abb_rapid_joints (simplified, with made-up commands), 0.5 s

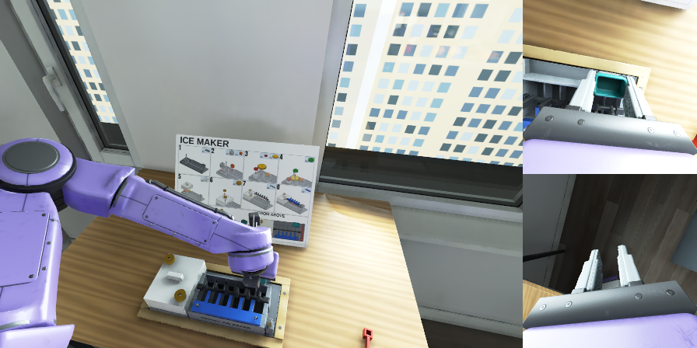R joints 97 122 104 129 41 119 16, 308 -549 234, 23 -30 -93, -78 -62 0, 27. L joints 115 43 53 129 52 76 75, 431 146 67, 30 4 -95, 15 -99 0, 43. Torso joints 694. Base. Camera 130 29 641, 73 27 -63, 34 -94 0
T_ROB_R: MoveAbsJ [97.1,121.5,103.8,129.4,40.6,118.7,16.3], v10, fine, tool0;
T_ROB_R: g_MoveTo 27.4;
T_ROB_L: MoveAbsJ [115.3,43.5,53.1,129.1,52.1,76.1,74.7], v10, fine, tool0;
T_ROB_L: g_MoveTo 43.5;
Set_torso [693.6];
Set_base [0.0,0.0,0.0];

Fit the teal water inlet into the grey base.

T_ROB_L: MoveAbsJ [115.0,43.5,53.1,128.8,52.5,75.9,74.5], v10, fine, tool0;
T_ROB_L: g_MoveTo 58.5;
